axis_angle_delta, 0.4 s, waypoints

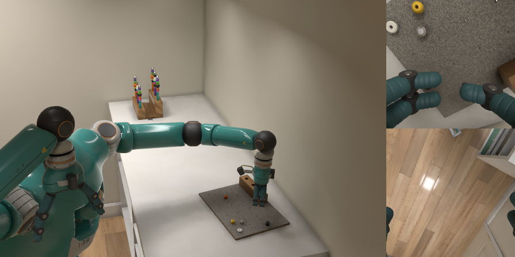R 278 -284 1166, -1 0 -100, 47 88 0, 126, tips 0 -75 146, 12 74 147, -12 74 147. L 609 335 879, -2 -1 -100, -12 99 0, 17, tips 0 18 129, 12 -17 131, -12 -17 130. Base. Camera 780 -966 1772, -27 86 -43, 95 30 0

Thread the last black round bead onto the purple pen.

right position: 0.0 0.0 -0.1; rotation: -0.53 -0.37 -0.77 0.2
left position: 3.8 -3.0 -4.5; rotation: 0.10 -0.21 0.97 1.5; gripper: 1.8; thumb: 0.0 0.0 0.0; index: 0.0 0.0 0.0; middle: 0.0 0.1 -0.1
base: 0.0 0.0 0.0
